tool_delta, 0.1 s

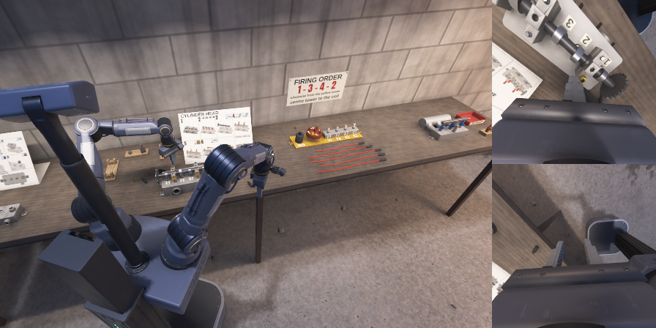R 51 853 748, 0 100 0, -27 0 -96, 40. L -395 892 989, -1 100 0, -65 -1 -76, 0. Base. Camera 1037, -1 68 73, 100 2 0

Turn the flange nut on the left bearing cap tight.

R502501500500500500500 L517521499501500500500 B500500500
